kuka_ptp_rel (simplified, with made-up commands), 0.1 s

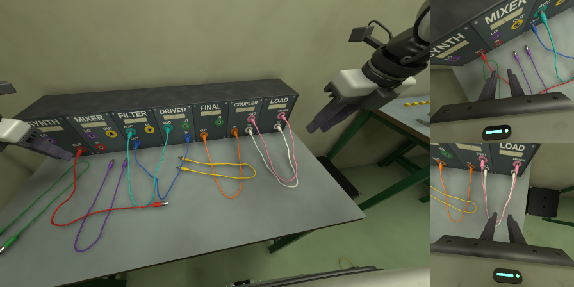R joints 106 74 -81 118 -86 98 -136, 428 -344 216, 29 0 -96, 0 -100 0, 30. L joints 115 74 -113 95 95 -74 3, 508 432 124, 29 -8 -95, -29 -96 -1, 30. Torso joints 360. Base. Head -8 45. Camera 150 -11 471, 70 -9 -71, -13 -99 0

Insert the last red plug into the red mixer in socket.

L: PTP_REL {A1 0.59, A2 1.15, A3 1.19, A4 3.70, A5 0.97, A6 -1.45, A7 -2.03}
